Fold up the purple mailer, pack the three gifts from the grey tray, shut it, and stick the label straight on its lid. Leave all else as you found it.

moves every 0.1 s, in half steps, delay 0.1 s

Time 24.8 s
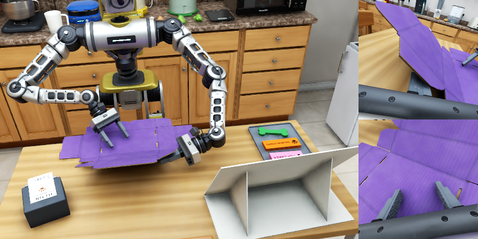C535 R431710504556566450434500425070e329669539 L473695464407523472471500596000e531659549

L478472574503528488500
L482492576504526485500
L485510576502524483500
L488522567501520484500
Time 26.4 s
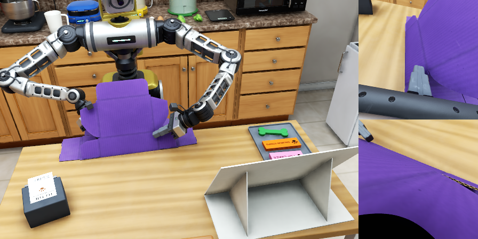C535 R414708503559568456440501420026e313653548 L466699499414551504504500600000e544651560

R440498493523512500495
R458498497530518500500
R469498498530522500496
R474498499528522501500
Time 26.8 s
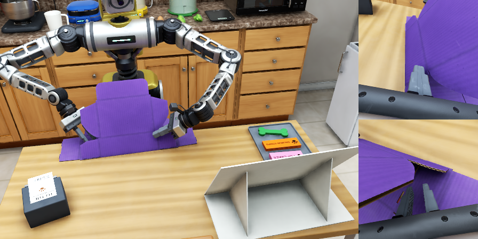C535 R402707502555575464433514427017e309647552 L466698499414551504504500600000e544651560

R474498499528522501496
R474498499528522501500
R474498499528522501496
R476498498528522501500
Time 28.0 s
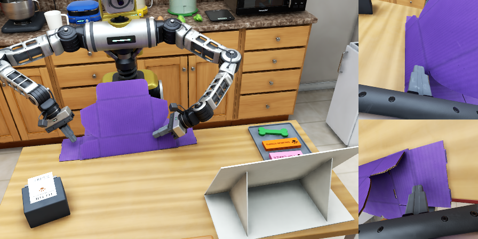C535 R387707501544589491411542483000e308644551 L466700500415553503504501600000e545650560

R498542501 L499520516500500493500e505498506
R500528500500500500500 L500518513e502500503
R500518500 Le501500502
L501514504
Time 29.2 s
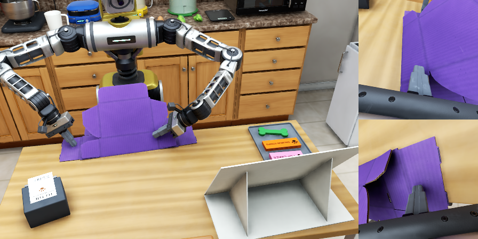C535 R386711502544589492411543485000e309645551 L466701503416555503504501600000e545650560

L507482450502508513500
L506486445502512513500
L505498446502516509500
R500512500 L506508448500518507500
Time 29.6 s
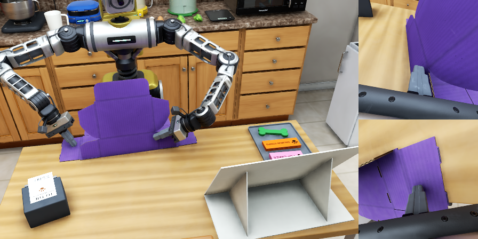C535 R386711502544589492411543485000e309645551 L468698493412547510511500599000e536653551

R500492500 L505514451501518504500
R504472499500500503524 L509518456500516500500
R539470498500500513500e521498462 L532518473497508490500
R577484499501500524538 L561524491494500479500
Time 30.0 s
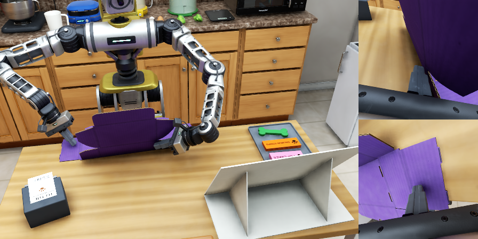C535 R387708501542590492410541485023e310644548 L469701483413545522524500597000e522655540

R599494498502500529500 L580528500494496475500
R600498497501502532524 L577526502494494475500
R597498499501502532500 L550516503497496482500
R597498499501500532516 L518508501
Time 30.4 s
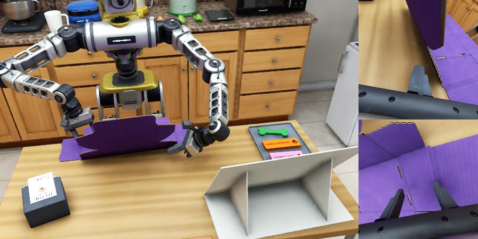C535 R408707501521598494403520486072e332649526 L485706483422560517521500598000e528652543

R586498498500500527500 L502502499499500498500
R570500500501500522500
R546510501501500514500
R523522500
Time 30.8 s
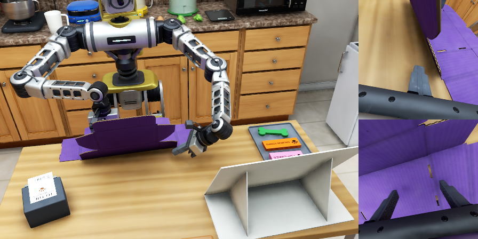C535 R426707501501600495401500487088e354649515 L486707483423562516521501598000e528652543

R508536501 L498502501
R503542500500500500503
R501530502
hold
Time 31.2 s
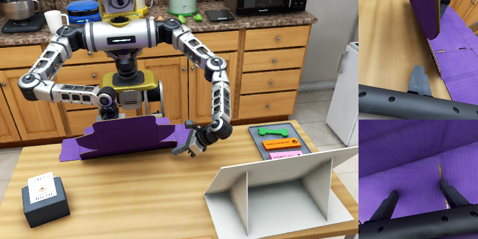C535 R427712501501600494401500487090e355652515 L485706483423562516521501598000e528652543

hold
hold
hold
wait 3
L502502496
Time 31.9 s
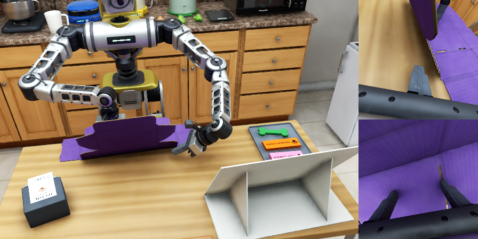C535 R427712501501600495401500487090e355652515 L485707483423562516521501598000e528652543

L501502494
hold
hold
hold
L500506517502488496500
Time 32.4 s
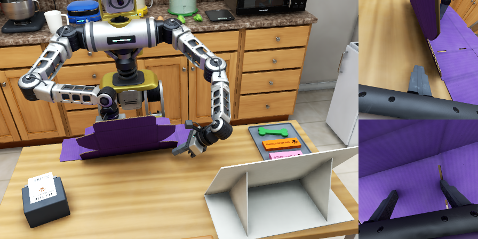C535 R427712501501600495401500487090e355652515 L485707483423562516521501598000e527652543

L501512537500476493500
R500520500 L502510546498470491500
L499502541500468493500
L495494536501464494500
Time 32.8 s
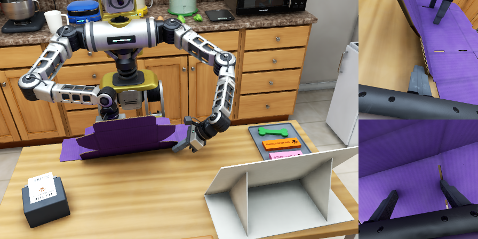C535 R427712501501600495401500487090e355652515 L486708490425566502504501600000e543649558

L491490534501462494500e546470561
L486488531502464493500
L479486528502464493500
L472486526504464495500
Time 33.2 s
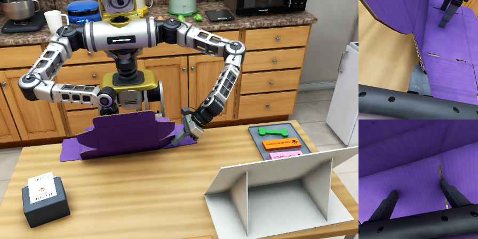C535 R427712501501600495401500487090e355652515 L483706498431570482476500597000e551643569

L466486521504464495500
L462488516504464495500
L460490510504466495500
L459492506505468496500
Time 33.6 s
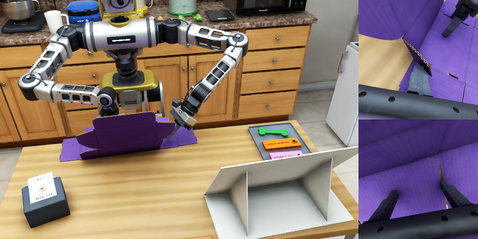C535 R427712501501600495401500487090e355652515 L475703502442574464448501586000e553636571

L455498497506468495500e487504470
L450502487506466495500e479524458
L451508475505462496500
L455512464502462499500
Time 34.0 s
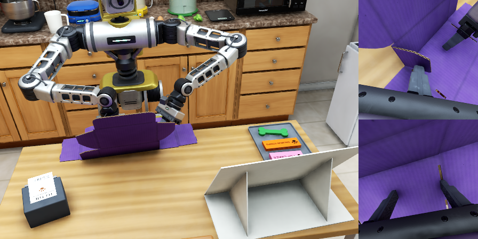C535 R427712501501600495401500487090e355652515 L464703501455577454429500570000e548640562

L466516458500468500500
L477518460500476500500
L490514473
L497506492498498501500
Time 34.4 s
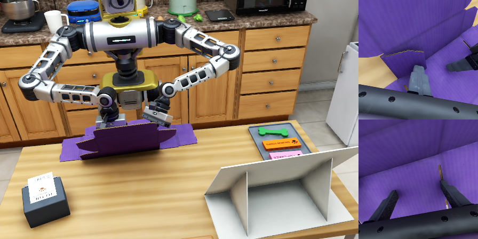C535 R427712501501600495401500487090e355652515 L459706494464577447418500557000e541646554

L499502528495512506500
L495500566488524511500
L494500585485530514500e543504567
L492500586485532514500e539500568
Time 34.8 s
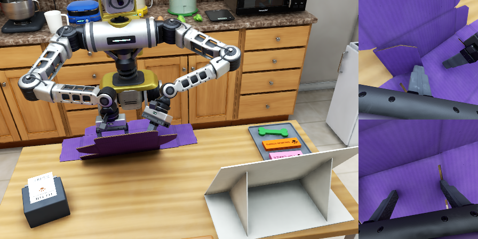C535 R427712501501600495401500487090e355652515 L458706503454571447425500566000e547647563

L493500590483526518500e535516583
L495502596483518520500e531536604
L496502578486512518500e521538597
L497502552491506514500e510534580
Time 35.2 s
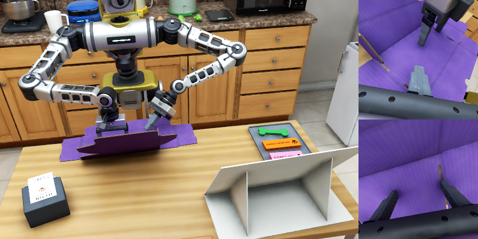C535 R427712501501600495401500487090e355652515 L457705523437558449437500578000e554653583

L499502538493504510500e501534572
L501504537493502510500e499530571
L501504537493502510500e496522568
L501504537493502510500e493518568
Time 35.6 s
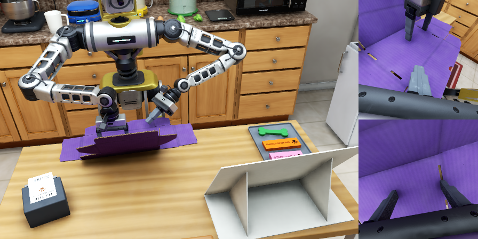C535 R427712501501600495401500487090e355652515 L457705532431549447439500579000e554659598

L500504540493502510500e492514569
L498504544493502510500e492508566
L499502546494502512500
L499502546492502513500
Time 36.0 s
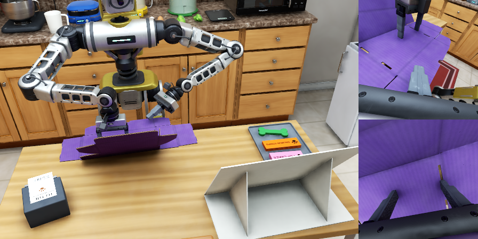C535 R427712501501600495401500487090e355652515 L456706541426540446441500581000e552660612

L500504550491504512500
L499508556491504514500
L501522547491500514500
L501542524493496510500e486520521
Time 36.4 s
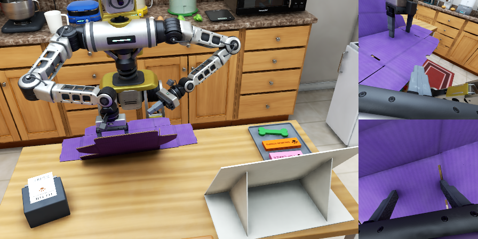C535 R427712501501600495401500487090e355652515 L457708553421527444442500582000e550659623

L501556504496494505500e486532501
L501560494498492504500e484538492
L504550485500492503500e489534486
L510528470e499520476
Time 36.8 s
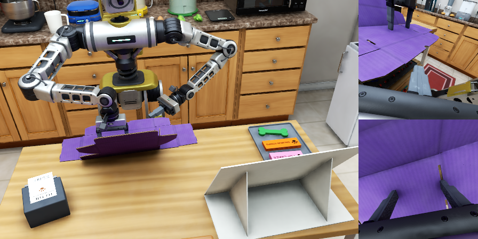C535 R427712501501600495401500487090e355652515 L457718554423523440438500579000e547667622

L511506462e506506468
L511494459e512496466
L510482467502500499500e514488472
L505466484504500495500e514476489
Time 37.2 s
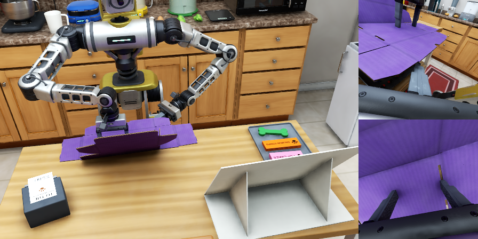C535 R427712501501600495401500487090e355652515 L459719546424523439437500578000e549666615

L502452493507502492500e514468502
L501442494507506490500
L500442487509508488500
L500444480509512488500
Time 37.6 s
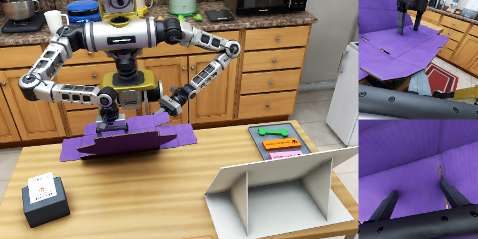C535 R427712501501600495401500487090e355652515 L460709544424531443440500580000e553659615

L502450473509514488500
L504464472507512490500
L504476472504510492500e508476461
L504482475502510493500e505486474
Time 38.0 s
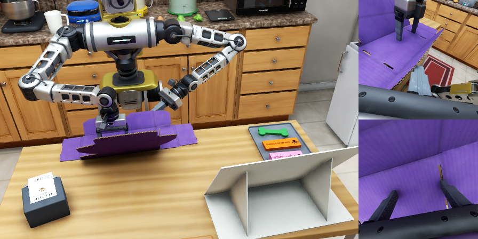C535 R427712500501600495401500487091e355652515 L460700539423542452447500585000e557650605

L504484475502510493500
L507488462503512490500
L509494448506518488500
L510504440506520485500
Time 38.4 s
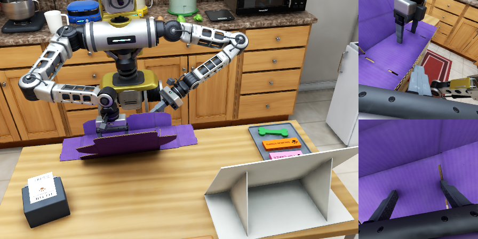C535 R427712500501600494401500488091e356652515 L462698533422549461455500589000e557651598

L511516442506520485500
L510526450505518486500
L507530460502514489500
L505524474501508494500
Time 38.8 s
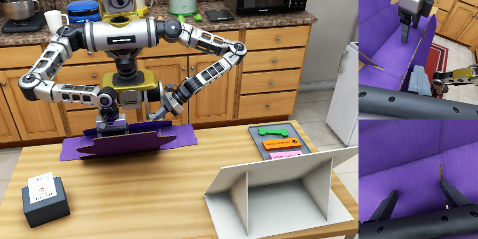C535 R427712500501600494401500488091e356652515 L463701523423559476470500596000e553658589

L504514485500502497500
hold
hold
hold
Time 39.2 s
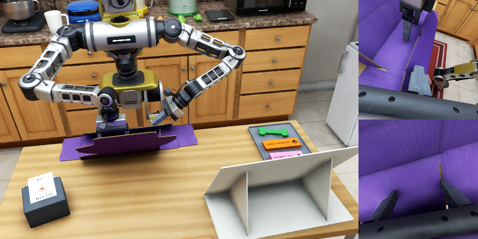C535 R427712500501600494401500488091e356652515 L463702522423560478472500596000e553659588

hold
hold
hold
hold
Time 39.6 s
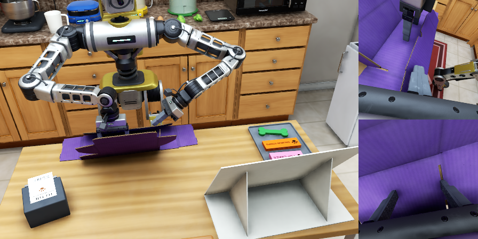C535 R427712500501600494401500488091e356652515 L463702522423560478472500596000e553659588

L498492514498500504500
L493478538496502511500
L489486556497500512500
L489502558497500510500
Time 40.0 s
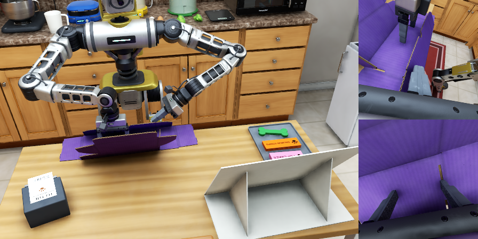C535 R427712500501600494401500488091e356652515 L462698529420555477473500596000e555655593

L489516558499500506500
L494526555500500503500
L513526548502502499500
L533524540502504493500
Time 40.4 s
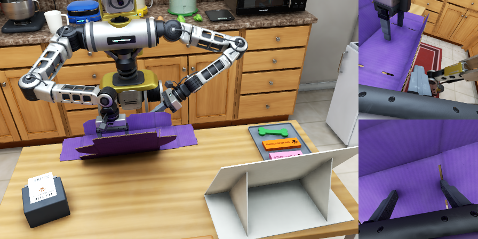C535 R427712500501600494401500488091e356652515 L461702540418553477473500596000e557650600

L552522536503506488500
L560520533505508486500
L540514520503506490500
L514506505
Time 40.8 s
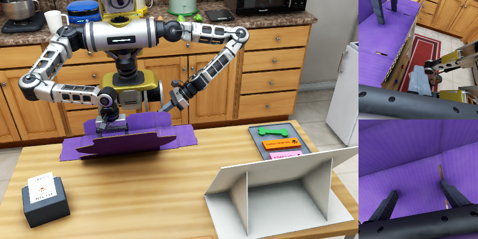C535 R427712500501600494401500488091e356652515 L472706548422560482477500597000e558641605

hold
L500500497
L502502493502500499500
L508510471504496489500
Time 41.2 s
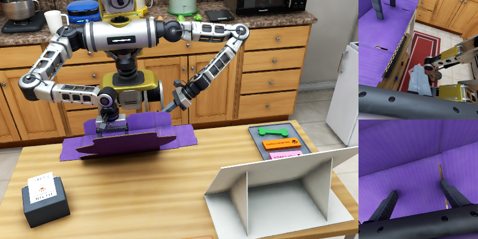C535 R427712500501600494401500488091e356652515 L472706548422561482478500598000e558641605

L516516445506490481500
L524508429504492482500
L526494428504496485500
L511484429505498486500
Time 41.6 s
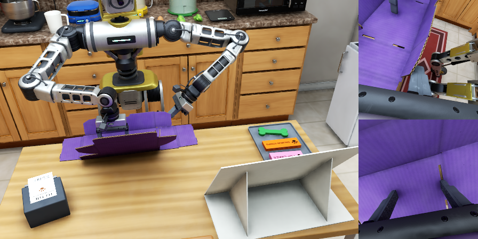C535 R427712500501600494401500488091e356652515 L477707535432570481474500596000e557648599

L493480430504500485500
L471482439504500482500e478544424
L454486449506500478500
L439494466508500477500
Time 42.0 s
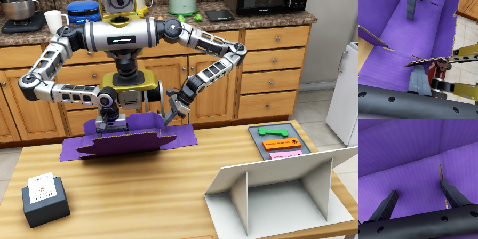C535 R427712500501600494401500488091e356652515 L471704522442580484474500597000e552658584

L434500482508500474500
L437504500506498475500
L442508513504498479500
L455512524504500485500
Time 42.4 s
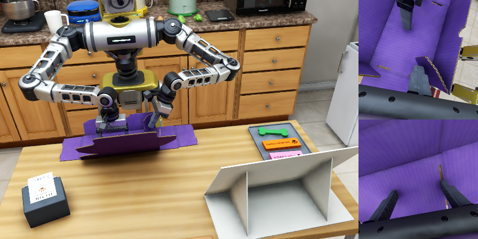C535 R427712500501600494401500488091e356652515 L457704522459590488473501596000e542665566

L468514527503500490500
L483508518
L496504501
L507502472501498502500
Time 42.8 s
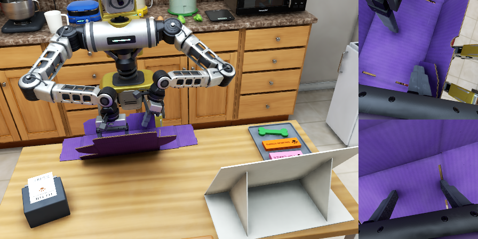C535 R427712500501600494401500488091e356652515 L454706525461591488473501596000e539668563

L513500448500496503500
L515500436501494504500
R497516502 L515500434500494503500
R498496501 L515500434500494503500
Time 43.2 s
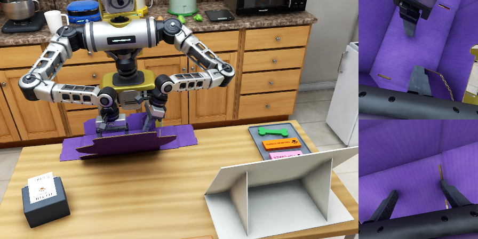C535 R427712500500600495401500488091e356652515 L457706511460591487469500595000e537667560

R493474500500496497475 L515498441498494501510
R471468494502496483500 L513500468500500490508
R444480489504496469460 L508502497506508478506
R428490484507498462475 L504504509508512471500
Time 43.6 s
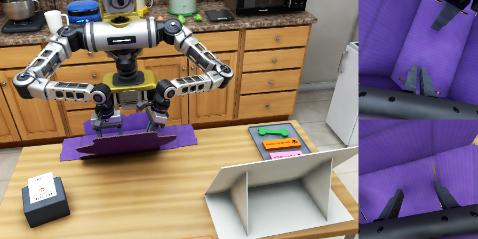C535 R421707499512599496402511486042e344650519 L459706505466593489470501595011e534665555

R428490484505496461473 L506506511507512470508
R430490483505496461500 L507504510506510471500
R430488480507498462485 L506504511507510472514
R426482465512504466500 L506506511508510471500
